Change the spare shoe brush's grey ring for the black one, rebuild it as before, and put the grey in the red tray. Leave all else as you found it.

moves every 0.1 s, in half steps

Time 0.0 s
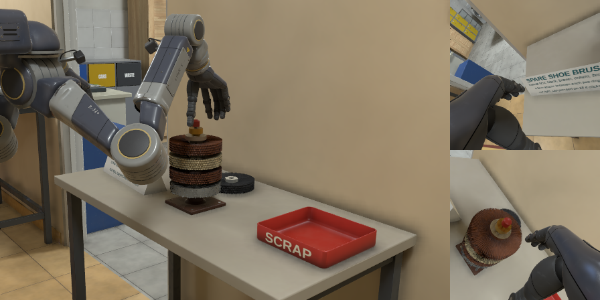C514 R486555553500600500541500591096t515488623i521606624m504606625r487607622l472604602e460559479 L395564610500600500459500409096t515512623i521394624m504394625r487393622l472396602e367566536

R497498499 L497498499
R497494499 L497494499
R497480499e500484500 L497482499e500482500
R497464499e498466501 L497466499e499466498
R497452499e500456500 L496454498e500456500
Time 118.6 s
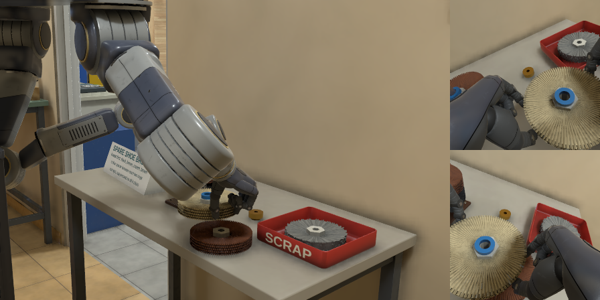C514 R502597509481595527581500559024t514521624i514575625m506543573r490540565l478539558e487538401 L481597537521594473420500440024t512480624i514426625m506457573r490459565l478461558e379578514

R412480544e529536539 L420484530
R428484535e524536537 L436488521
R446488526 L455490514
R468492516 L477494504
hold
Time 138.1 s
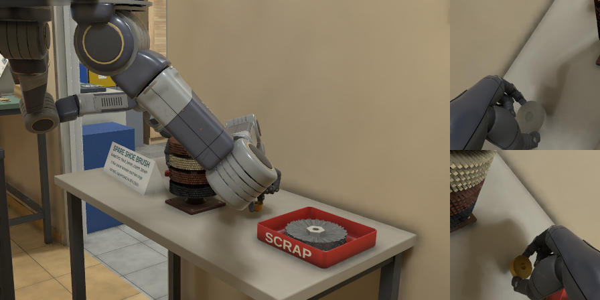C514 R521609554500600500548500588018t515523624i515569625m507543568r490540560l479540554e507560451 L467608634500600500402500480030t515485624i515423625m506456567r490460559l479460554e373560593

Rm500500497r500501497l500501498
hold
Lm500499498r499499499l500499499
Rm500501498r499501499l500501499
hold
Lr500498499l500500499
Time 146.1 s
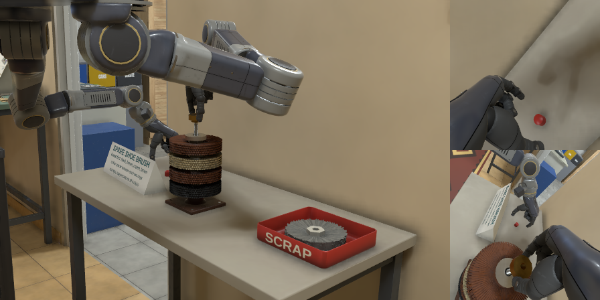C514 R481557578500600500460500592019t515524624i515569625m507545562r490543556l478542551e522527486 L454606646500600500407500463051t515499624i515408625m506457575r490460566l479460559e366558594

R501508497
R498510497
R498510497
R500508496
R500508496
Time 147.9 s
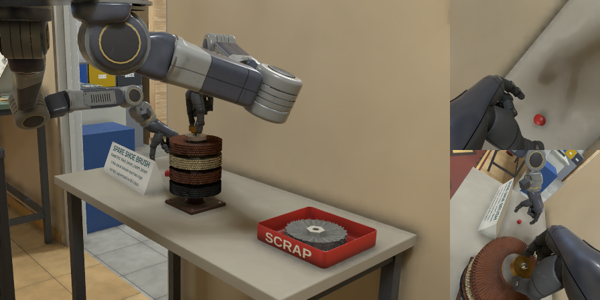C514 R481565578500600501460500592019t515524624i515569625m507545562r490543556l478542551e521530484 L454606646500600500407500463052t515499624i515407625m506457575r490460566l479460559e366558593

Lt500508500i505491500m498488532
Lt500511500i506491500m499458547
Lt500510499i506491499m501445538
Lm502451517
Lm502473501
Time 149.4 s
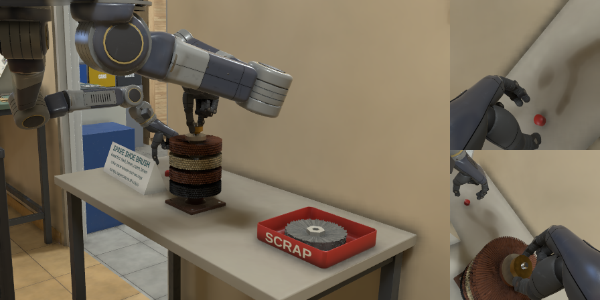C514 R481565578500600500542500591019t514524624i515569625m507545562r490543556l478542551e518529493 L454606646500600500407500463053t515487625i523420626m506419626r490460566l479460559e366558594

R501500497500574500500 Lt500499500i500503500m500503500r500499500
R501502497500574500500 Lt500497500i500504500m500505500
R500500496500558500500t503513497e469500546 Lt500496500
R500500496500528500500 Lt500495499m500502499
Lt500498500
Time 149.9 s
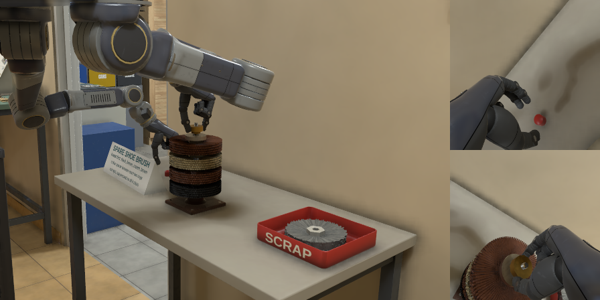C514 R481565578500600500583500555019t515523624i515569625m507545562r490543556l478542551e510529505 L454606646500600500407500463043t515482624i523423626m506424625r490459566l479460559e366558594

L500498496r500501500
Lm500500501
hold
Rt502510498i501491498 L499500498t500496500i500505500m500503501
R496500493t500503499i500497499 L499516498t500495500m500505500
R490498490t500499500i500501500 L501532497t500495500i500506500m500506500
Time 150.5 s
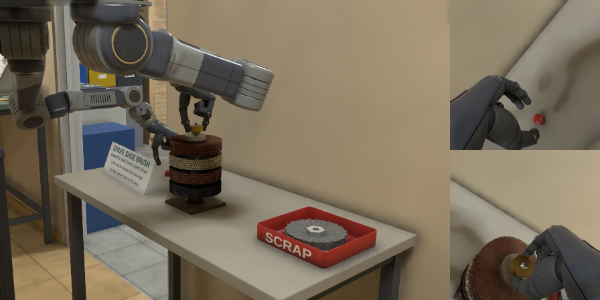C514 R481565578500600500583500556019t515524624i515569626m507545562r490543556l478542551e510529505 L454606646500600500407500463040t515481625i523426626m506425626r490460566l479460559e366558593

R488498486t500497500i500501500 L500538496t500495500i500506500m500506500
R485498486t500495500i500501500 L498534497t500496500i500506500m500506500
R485496486t500494500i500500499 L498520497t500495500i500506500m500506500
R486496483t500492500i501504499m500499505r500498503l501498502 Lt500495500i500506500m500506500
R494498466500492500500m500498507r500499503l500499503 Lt500495500i500506500m500506500
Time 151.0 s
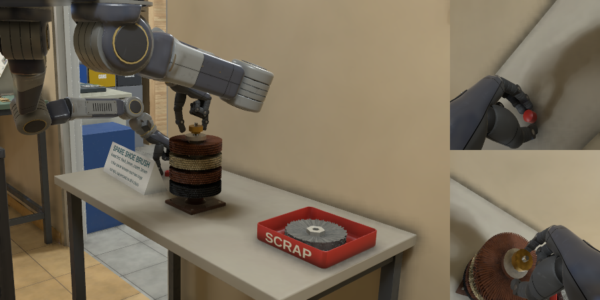C514 R479564576500600500583500556030t515519624i515582626m507545562r490543556l478542551e510529505 L455615646500600500407500463024t515474625i523435626m506434626r490460566l479460559e367561591

R502498451500482500500i500497499m500499508r500498506l500498506 Lt500495500i500506500m500506500
R493498451498478501500i500493500m500500506r500499503e526500462 Lt499495500i500506500m500506500
R476500466498478501500i500492500m500500505l500500503 Lt500499499i500501499m500506499
R465500495500478500500i500494500r500500502l501500502 Lt500500499m500506499
R462500517500478500500i501495500 Lt501492498i499505499m500502499
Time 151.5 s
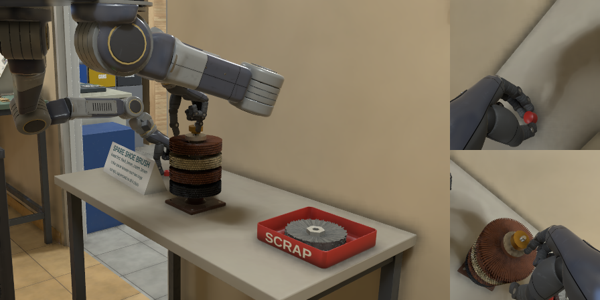C514 R475564567501600500572500569033t515513624i513579625m507543574r490541562l478540558e514530499 L455615646500600500407500463014t515471625i524440625m506443626r490460566l479460559e367561591

R469500534501476502500r500500502 Lt501485497i499508499m500503498r500500497l500500498
R487500542501476502500i502504501r500500502l500500501
R516500532500478500500i501507501r500500502 Lm500504498r500500497l501500497
R541500515500478500500i500509501r500500502 Lt501488497i498508497m500505498r500500497
R555500491500480500500i499510501e534498443 Lr500500497l501500498
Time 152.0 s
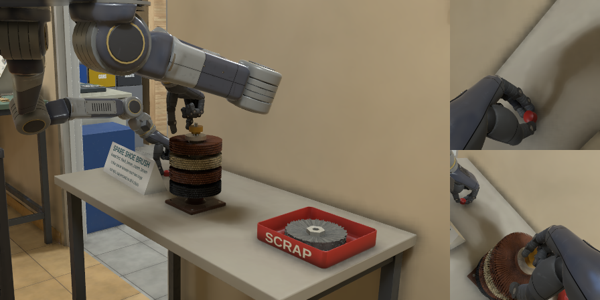C514 R473564575500600500554500584030t515514624i518573625m507543574r490541565l478539559e515529498 L454615646500600500407500463012t515469625i524441626m506442626r490460562l479460556e367561591

R561500470500482500500i498511500r500499501e536500431 L502494496r500500497l500500498
R555502455499482498500i495505499e533506425 L501482495
R526502448500480500500i495494500e521508440 L503468494t502487496r500500497l500500498
R490500459500480500500i497492500e511504463 L498462497i499508497l500499498
R467498480500480500500i500494500 L495466499t503486496r500499498l500499498
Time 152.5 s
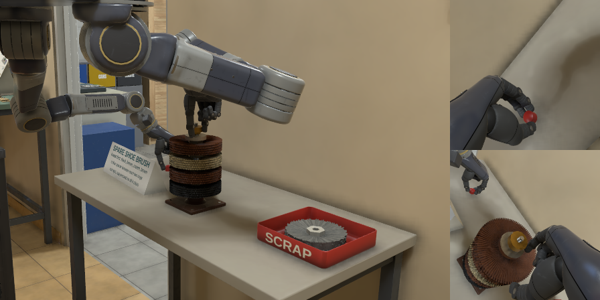C514 R482565566500600500538500593036t515513624i513584625m507543574r490540566l478539559e522530482 L455610645500600500407500463012t514469625i524441626m507442626r491461558l479460553e367559592

R458498503500478500500 L496482500m499506497l500499498
R452500521501476502500i503498500
R470502536500476500500i502505501 L499500503i498509497r499499499l500499499
R500502539500478500500i501508501 Lt502485496
R530502531500478500500i500509501 Lr499499499
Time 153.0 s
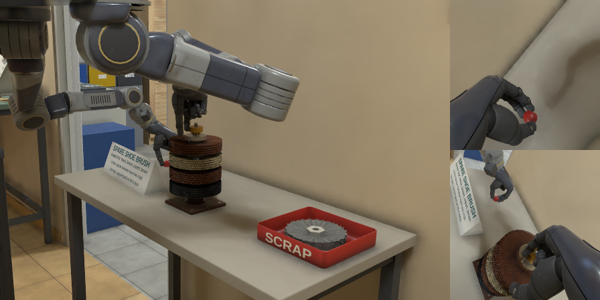C514 R474565571500600500518500598031t515514624i516575625m507543574r490540566l478539559e520530486 L454607646500600500407500463011t515469625i524441626m506443625r490459557l478458551e366558593

R553500516500480500500i499509500
R565500497500480500500i498508500e515492459 Li498510497r500498499
R567500480502482499500i498502500 L501498495t503484495
R540500465500482500500i498494500 Li498510496
R509498460500480500500i498492500
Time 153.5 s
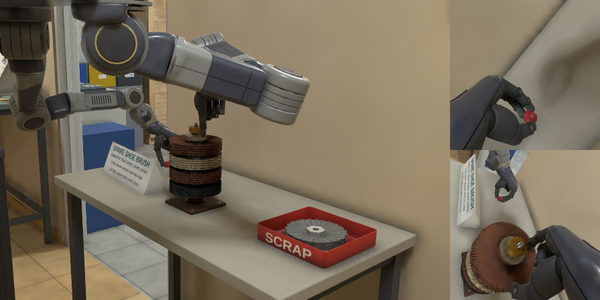C514 R486565571500600500500500600038t515514624i516589625m507543574r490540566l478539559e524530475 L455608646500600500407500463011t515469625i524441626m506443625r490457556l478458551e366559593

R479498468500478500500i499492500
R459498480500478500500i501491500
R449500499500476500500i502494501
R454500517500476500500
R482502533500478500500i501506501
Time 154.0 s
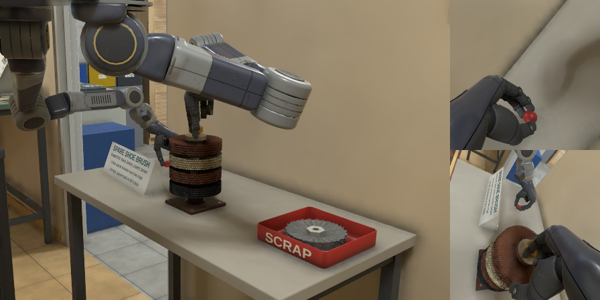C514 R479565566500600500478500597030t515514624i515572625m507543574r490540566l478539559e523531475 L454607645500600500407500463011t515468625i525441626m506443625r490457556l478458551e366559593

R511500542500478500500i500508500
R540502537500478500500i500510500e498490520
R560500528500480500500i498511500
R569500508501482497500i498506500
R554502485502482499500i498496500
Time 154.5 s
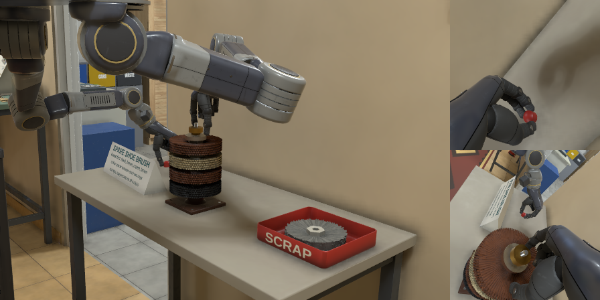C514 R487565574500600500457500590038t515514624i516589625m507543574r490540566l478539559e523530479 L454608646500600500407500463011t515468625i525441626m506443625r490457556l478458551e366558593

R527500466500482500500i498493500
R499498459500480500500i498491500 Li497511496m500505498
R473498465500478500500i500489500
R451500475498476501500i502491500
R448500498498474501500e496496525
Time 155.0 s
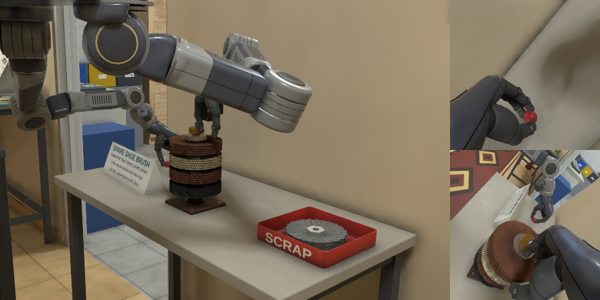C514 R489565567500600501444499583031t515513624i514574625m507543574r490540566l478539559e523532474 L455607646500600500407500463011t515469625i524441626m506443625r490457556l478458551e366559593

R464502521499476498500i501505501
R493502541499478498500i501508501
R513504550500480500500i500510501
R506504547502488499500i498511501
R495506535i496506500
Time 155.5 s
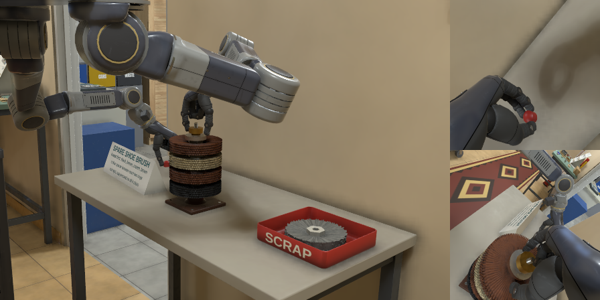C514 R482565576500600500427500568035t515514624i516582626m507543574r490540566l478539559e520530486 L454607646500600500407500463011t515469625i524441626m506443625r490457556l478458551e366558593

R488502516
R493498500500502500500i500498500
Ri500497500
hold
hold
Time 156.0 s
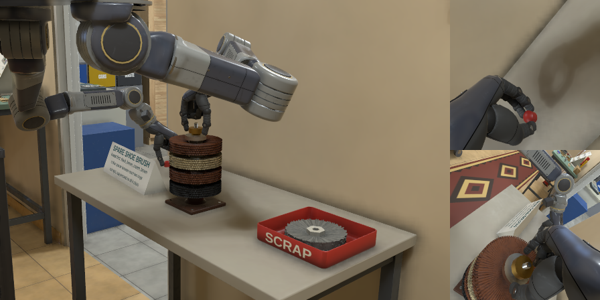C514 R481566578500600500427500568034t515513624i515581626m507543574r490540566l478539559e519530489 L454607646500600500407500463011t515469625i524441626m506443625r490457556l478458551e366559593

Li498512496m500504499
R502500499
L501498497
hold
hold
hold
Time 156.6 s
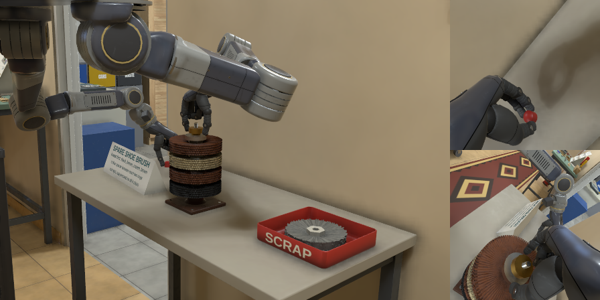C514 R481566578500600500427500569034t515513624i515581626m507543574r490540566l478539559e519530489 L455607646500600500407500463011t515468625i524441626m506442626r490457556l478458551e366558593

R514496488
R530494480
R539496491e507494492
R542498506e502490503
R541500499i501492500e502494499
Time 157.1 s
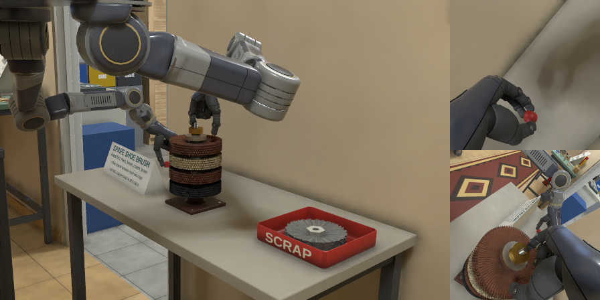C514 R488565577500600500427500569037t515513624i514587625m507543574r490540566l478539559e520529487 L454607646500600500407500463011t515468625i524441626m506442626r490457556l478458551e366559593

R534500483i501491499e505500485
R515500466i501493499e507508473
R494498457e507510468
R474498459e506508471
R463500464i501501501e503508477
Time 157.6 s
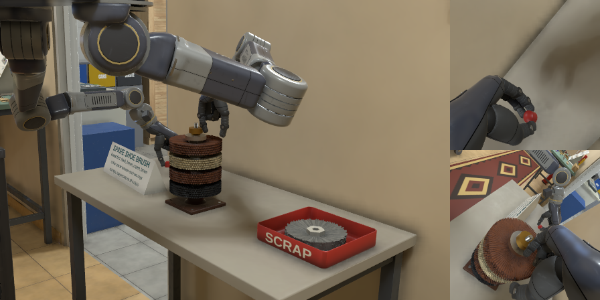C514 R492565570500600501428500569030t515513624i515573624m507543574r490540566l478539559e522531479 L455608646500600500407500463011t515468625i524441626m506442626r490457556l478458551e366559593

R473500465i501505501
R488502468i501507501
R479502487
R457500509i500502500
R453498531i499501500
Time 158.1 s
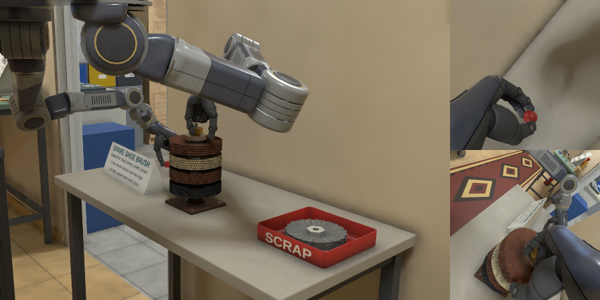C514 R485566565500600500427500569033t515514624i516579625m507543574r490540566l478539559e522532477 L455607646500600500407500463011t515468625i524441626m506442626r490457556l478458551e366559593

R468498548e490486554
R491500556 L499498498
R508502551
R512502528
hold
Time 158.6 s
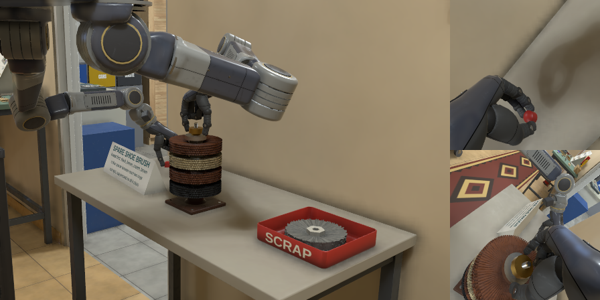C514 R481566578500600500427500569034t515514624i515580625m507543574r490540566l478539559e519530489 L455608646500600500407500463011t515468625i524441626m506442626r490457556l478458551e366559593

hold
hold
hold
hold
hold
R498498497
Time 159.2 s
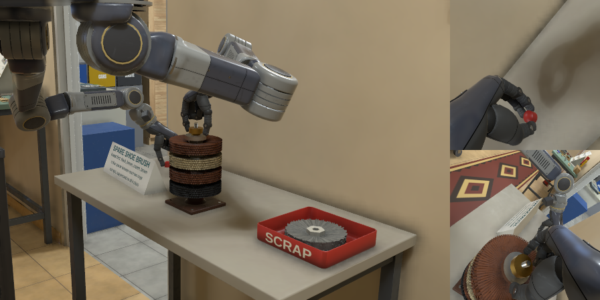C514 R481566578500600500427500569034t515514624i515580625m507543574r490540566l478539559e519530489 L455608646500600500407500463011t515468625i524441626m506442626r490457556l478458551e366559593

hold
hold
Lt504485495
hold
Rt500505500i500495500
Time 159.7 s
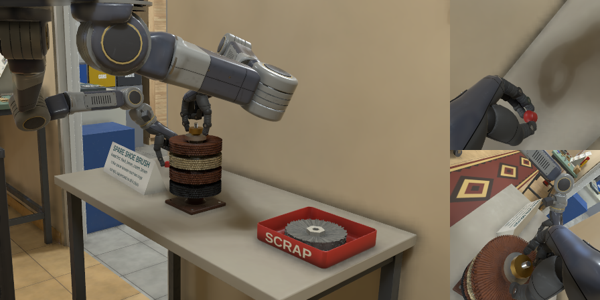C514 R481566578500600500427500569033t515514624i515580625m507543574r490540566l478539559e519530489 L455607646500600500407500463011t516469625i524441626m506443626r490457556l478458551e366559593

R500496496
Rt500505500i500495500
Rt500504500i500495500
R499500498t500503500i500495500
Rt500503500i500495500
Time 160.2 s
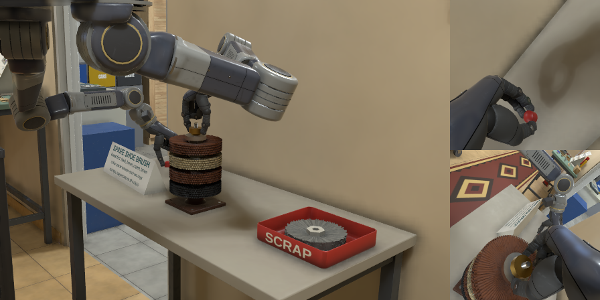C514 R481566578500600500427500569023t515520624i515572625m507543574r490540566l478539559e519530489 L455607646500600500407500463011t516469625i524441626m506443626r490457556l478458551e366559593

Rt500503500i500495500
Rt500504500i500501500
Ri500501500
Rt499500500i500498500 Lt502485496m500503499
R501500497500516500500t501513497i502483496m500500499r500501499l501500499
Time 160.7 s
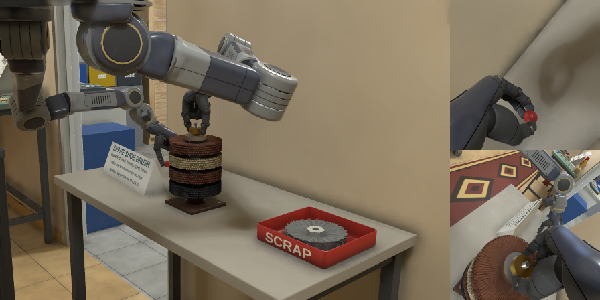C514 R481566578500600500428500570020t515523624i515571626m507543574r490540566l478539559e519530489 L455607646500600500407500463011t515469625i524441626m506443626r490457556l478458551e366559593

R501500497500544500500t502527491i504470490m500500497r500500497l501500497
R500500496500562500500t504537485i506462483e514492471
R500498496502568499500m500500497r500500497
R501498497502570499500t505536485i507463483m500500497r500500497l500500498
R501498497500570500500i506462483m500500497r500500497l500500498
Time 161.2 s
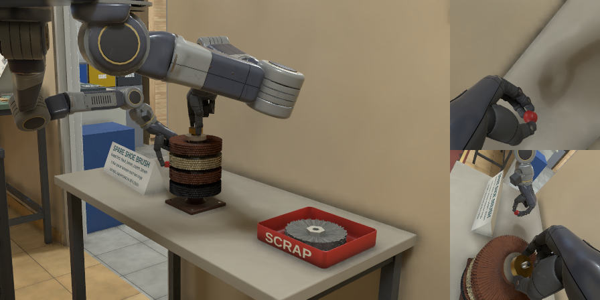C514 R481566578500600500479500598016t514526624i516569625m507544569r490540562l479540556e522528483 L455607646500600500407500463011t515469625i524442626m506443626r490457556l478458551e366559593

R501498497500568500500m500500497r500500497l500501498
R501498497500570500500m500500497r500500497l501501498e495490524
R501498497500570500500
R501498497500570500500m500500497r500501498l500501498
R501498497500570500500
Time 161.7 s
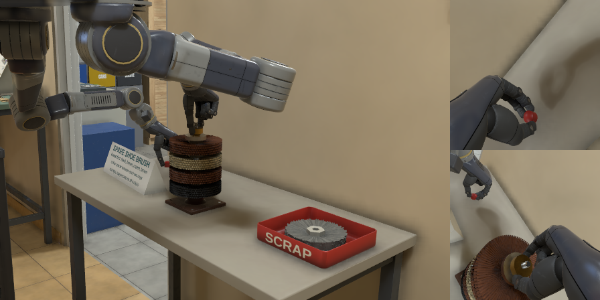C514 R481566578500600500543500590016t516526624i514569625m507544565r491540558l479541552e519527491 L455607646500600500407500463011t515469625i524442626m506443626r490457556l478458551e366559593

R501498497500570500500e472496555
R501498497500570500500m500501498r499501499l500501499
R501498497500570500500
R501498497500568500500e460500555
R501498497500568500500r500501499
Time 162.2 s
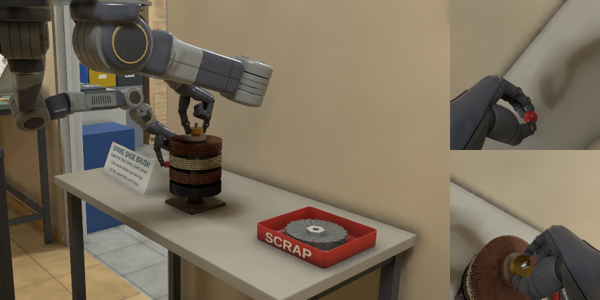C514 R481566578500600500586500551017t516525624i515568625m507545563r490541557l478542551e510527506 L455608646500600500407500463011t515469625i524442626m506443626r490457556l478458551e367559593

R500498496500564500500e461490548
R500498496499554498500e472472539
R500498496499548498500e478462534
R500498496500546500500e479466528
R501498497500546500500e478462526
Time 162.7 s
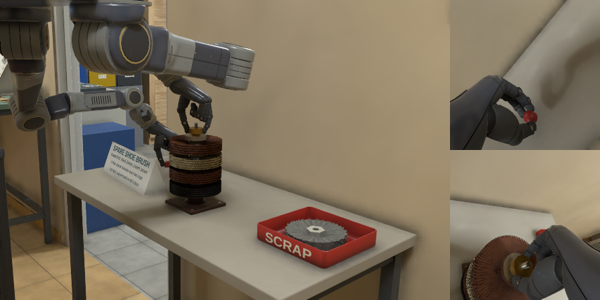C514 R481566578500600500600500497017t516525624i515568625m507545562r490542556l478542551e502521517 L455608646500600500407500463011t515469625i524442626m506443626r490457556l478458551e366559593

R501498497500546500500e477452527
R501498497500546500500e476448526
R501498497500546500500e475456521
R501498497500546500500e473462520
R500498496500544500500e472466519 Le501496502
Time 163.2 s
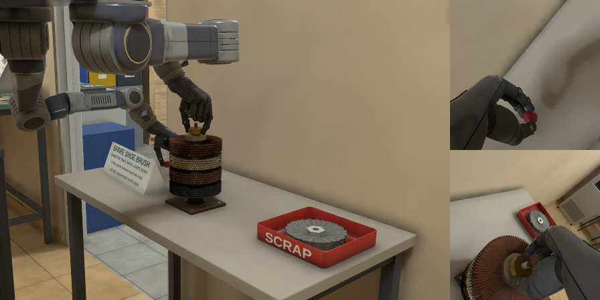C514 R481566578500600499591500459017t515525624i515568625m507545562r490542556l478542551e495509523 L455607646500600500407500463011t515469625i524442626m506443626r490457556l478458551e366559593

R500498496502544499500e470470520
R500498496500546500500e467472519
R501498497500536500500
R501498497500516500500
hold
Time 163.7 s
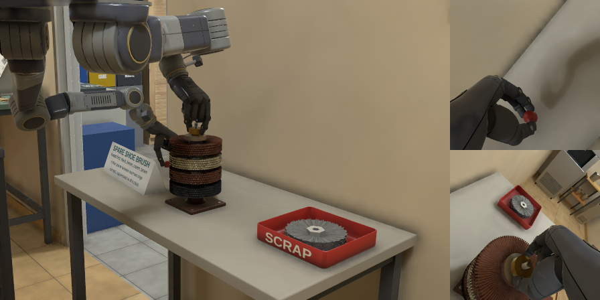C514 R481566578500600500573500431017t514525624i515568625m507545562r490542556l478542551e489504527 L455607646500600500407500463011t515469625i524442626m506443626r490457556l478458551e366559593

R500498496
hold
R500496496t502520494i503480494
Rt499500500i500499500e495492503
Rt500499500i500501500
Rt500498500i500503500
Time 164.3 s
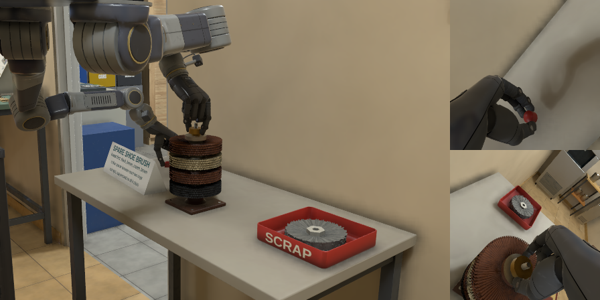C514 R481566578500600500573500432020t513522624i514570625m507545562r490542556l478542551e489502527 L455608646500600500407500463011t515469625i524442626m506443626r490457556l478458551e366559593

R500500496t500498500i500503500e495492503
R500500496t501492500i500508500m500499503r500499502l500499501e493488504
R498498497500482500500t501488500i500509500m500499506r500497503l501498505e498472497
R499498498500452500500t501492500r500499506l500499503e509458488
R501498497500430500500t501497500m499500506r500500504l501497504
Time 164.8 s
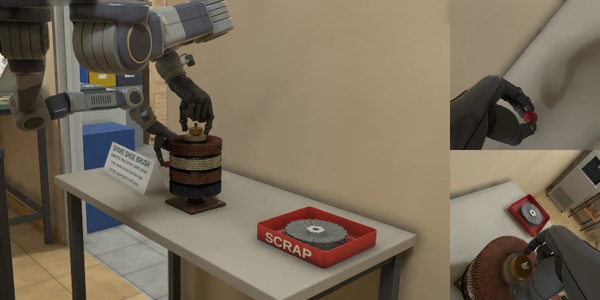C514 R481566578500600499587500451035t514512624i514580625m507543568r490540561l478541555e490496526 L455607646500600500407500463011t515469625i524442626m506443626r490457556l478458551e366558593

R501500495500422500500t501501500m499500506r500500503l501498503
R500500496500422500500r500500502e537468467
R501498497500424500500m500500503r500500502l500500502
R499498498500424500500r500500502
R498498497501422502500r500500502
